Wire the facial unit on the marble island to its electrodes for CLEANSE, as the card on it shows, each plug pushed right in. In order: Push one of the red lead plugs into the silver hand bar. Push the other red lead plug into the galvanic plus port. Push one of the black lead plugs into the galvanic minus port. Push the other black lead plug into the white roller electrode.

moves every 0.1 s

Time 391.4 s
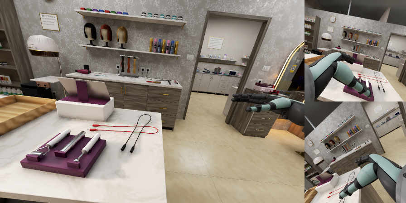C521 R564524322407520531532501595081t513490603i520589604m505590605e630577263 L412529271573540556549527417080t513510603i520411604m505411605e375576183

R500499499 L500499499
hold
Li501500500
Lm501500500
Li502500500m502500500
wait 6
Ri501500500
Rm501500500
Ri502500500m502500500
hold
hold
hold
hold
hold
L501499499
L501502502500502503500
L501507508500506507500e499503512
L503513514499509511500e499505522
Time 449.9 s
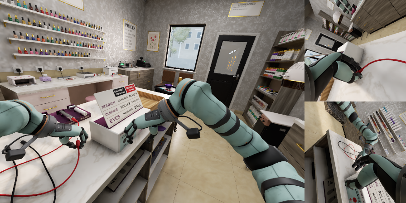C521 R497561321484597521402487488039t512513605i520565605m505565605e587560310 L440583332499596527417514447005t513470604i522454605m506451606e390561246

L498498494500501500500 B504494503
L499498494 B504493503
L498499494500501500500 B504492503
L498499493 B505492503
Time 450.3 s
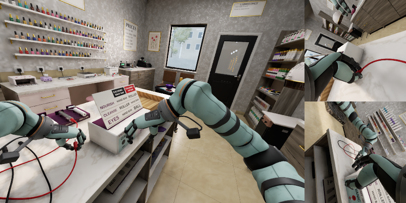C521 R497561321484597521402487488039t512513605i520565605m505565605e587560310 L439582330499596527416514448005t513470604i522454605m506451606e388561244

L498498493 B505491504
L497498493500501500500 B506490504
L497498492e497498496 B506490504
L497499492500501500500 B506490504
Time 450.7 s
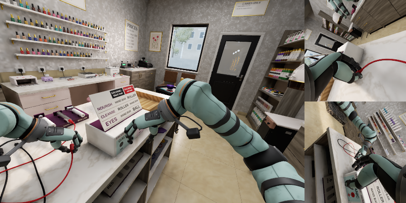C521 R497561321484597520402487488039t512513605i520565605m505565605e586560310 L438583327499596527415514449005t513470604i522454605m506451606e386561241

L497498491500501500500 B506489505
R500498498 L497498491500501500500 B507488505
L496498491500501500500 B507488505
L496499491 B507487505
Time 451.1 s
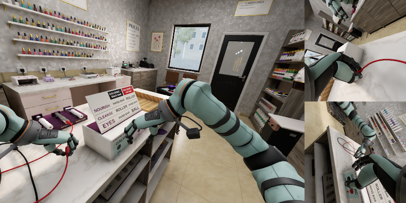C521 R496561321484597521402487488039t512513605i520565605m505565605e586560310 L436583323500596527414514450005t513470604i522454605m506451606e384561238

L496499490500501500500 B508487505
L497498490500502500500 B508487506
L496499491499502500500 B508487506
L495499490 B508486506
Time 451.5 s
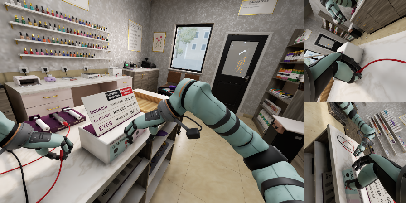C521 R496561321484597521402487488039t512513605i520565605m505565605e586560310 L434583319500596527413514452005t513470604i522454605m506451606e382561235

L496498489500501500500 B508486506
L496498489 B508486506
L495498489500502500500 B508485506
L495499490 B509485506
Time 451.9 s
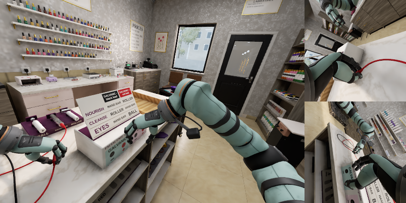C521 R497561321484597521402487488039t512513605i520565605m505565605e586560310 L432583315501596527412514454005t513470604i522454605m506451606e380561231

L496499490500501500500 B509485506
L496499490500501500500 B509485506
L495498489500501500500 B508485506
L495498489500502500500 B508486506
